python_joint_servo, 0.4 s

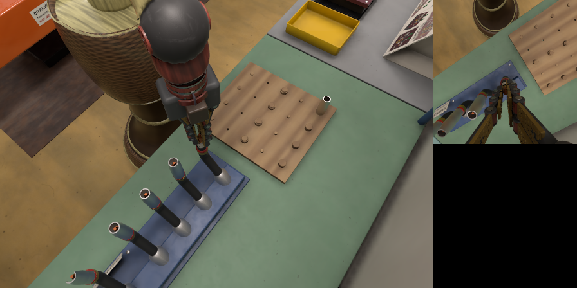R joints 26 9 32 94 0 44 8, 513 -238 200, 0 0 -100, 55 83 0, 7. Torso joints 266. Camera 719 -423 711, -29 33 -90, 82 58 -5
arm.servo_j([0.457, 0.158, 0.564, 1.643, -0.006, 0.773, 0.131])
arm.gripper.move(0.007)
torso.move(0.266)

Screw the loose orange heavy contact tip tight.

arm.servo_j([0.454, 0.159, 0.564, 1.642, -0.003, 0.778, 1.055])
arm.gripper.move(0.000)
